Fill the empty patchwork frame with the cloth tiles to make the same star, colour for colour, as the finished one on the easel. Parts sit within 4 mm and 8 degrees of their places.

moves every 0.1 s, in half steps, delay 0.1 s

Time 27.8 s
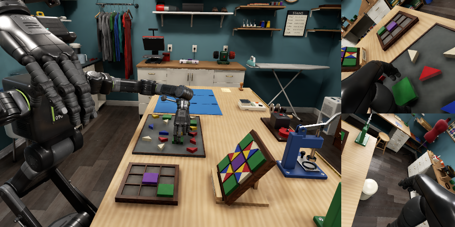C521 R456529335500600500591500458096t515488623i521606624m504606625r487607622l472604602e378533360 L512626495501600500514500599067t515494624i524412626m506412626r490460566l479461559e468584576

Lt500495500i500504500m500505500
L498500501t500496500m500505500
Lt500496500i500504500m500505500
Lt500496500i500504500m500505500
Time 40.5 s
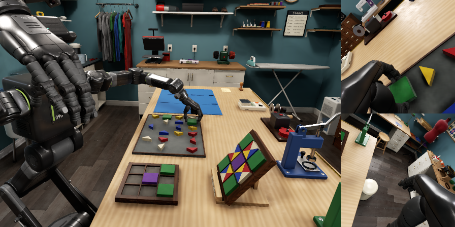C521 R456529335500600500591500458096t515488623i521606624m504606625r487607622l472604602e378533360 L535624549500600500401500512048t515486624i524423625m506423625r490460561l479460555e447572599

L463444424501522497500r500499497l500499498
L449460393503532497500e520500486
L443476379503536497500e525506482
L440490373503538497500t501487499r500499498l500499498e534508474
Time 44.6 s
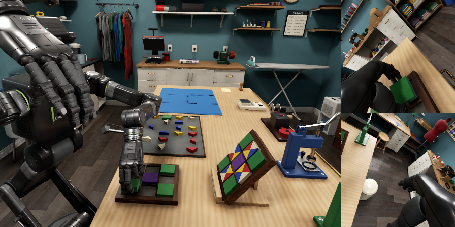C521 R456529335500600500591500458096t515488623i521606624m504606625r487607622l472604602e378533360 L469622403513598487507512599048t516486624i524423625m506423625r490458556l478458551e478588510

hold
L498502505
L495498509
L493498510
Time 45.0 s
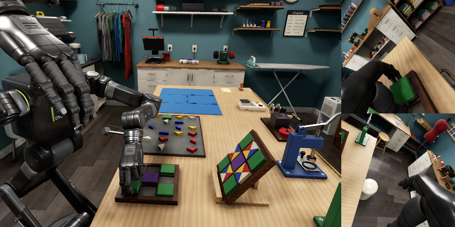C521 R456529335500600500591500458096t515488623i521606624m504606625r487607622l472604602e378533360 L469623404513598487507512599048t516486624i524423625m506423625r490458556l478458551e478589510

L495498509501500502500
L499502503508498507500
L502504499515498513500
L505506496521500517500
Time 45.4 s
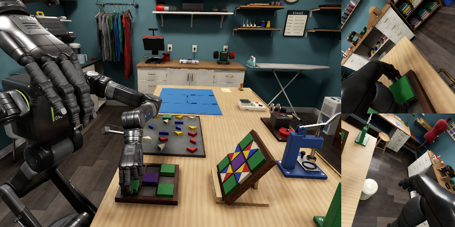C521 R456529335500600500591500458096t515488623i521606624m504606625r487607622l472604602e378533360 L468624404510599490506509599048t516486624i524422625m506422625r490458556l478458551e478589511

L505506496519500518500t501491499i499505500m500505499
L504502498514500511500t500497500i500502500m500502500
L501498502504500505500t500501500i500499500m500499500
Lt500501500i500498500m500498500
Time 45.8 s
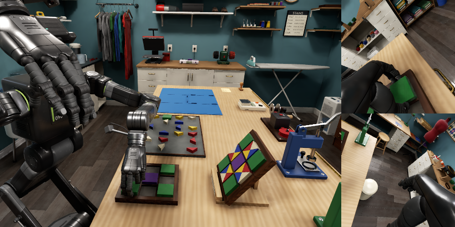C521 R456529335500600500591500458096t515488623i521606624m504606625r487607622l472604602e378533360 L469625404501600501506499600049t515487624i524422625m506422625r490458556l478458551e476587505

Lt500501500i500498500m500498500
Lt500502500i500497500m500497500
Lt500503500i500496500m500496500
Li500496500m500495500
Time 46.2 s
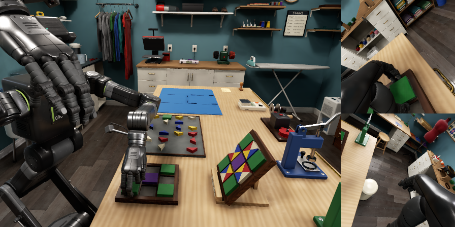C521 R456529335500600500591500458096t515488623i521606624m504606625r487607622l472604602e378533360 L469625404500600500506500600054t515489624i524419625m506420625r490458556l478458551e476587505

Li500497500
Li500498500
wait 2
Lm500499501
L501488506t500501500i500497500m500496501r500500503l501502503
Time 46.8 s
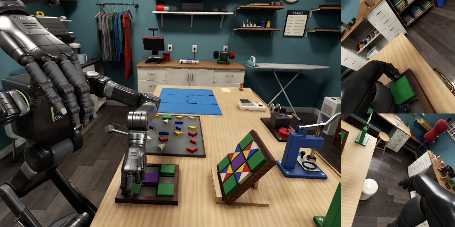C521 R456529335500600500591500458096t515488623i521606624m504606625r487607622l472604602e378533360 L469625404500600500506500600059t515491624i524416625m506416625r490458556l478458551e476587505

L502470514500496500500i500498500r500501504l500501503e508478507
L508460542500488500500i500499500m500498500r500502507l500501504
L518464582500478500500i500501500m500501499r500500504
L528478619500468500500m500502499r500500504
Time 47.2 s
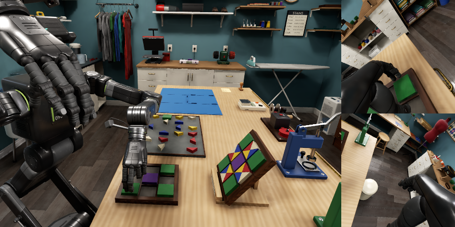C521 R456530335500600500591500458096t515488623i521606624m504606625r487607622l472604602e378533360 L470620408501600501501499600063t515491624i524414625m506413626r490459562l478459555e478584508

L532488637500464500500l500500502
L532494644501462502500r500500502
L532498644501462502500r500500502e499498634
L532500644501462502500l501500501e489494639
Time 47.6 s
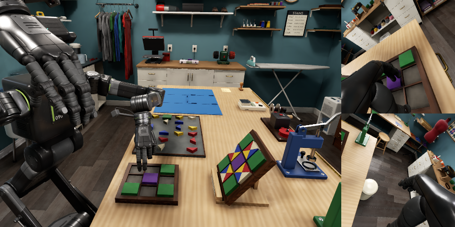C521 R456529335500600500591500458096t515488623i521606624m504606625r487607622l472604602e378533360 L476618434500600500478500598062t515492624i524415625m506415625r490459565l478460557e482584531

L532500644500462500500r500501501e477490638
L532498644500462500500
L532498644502464499500l500501501
L530498644503464501500
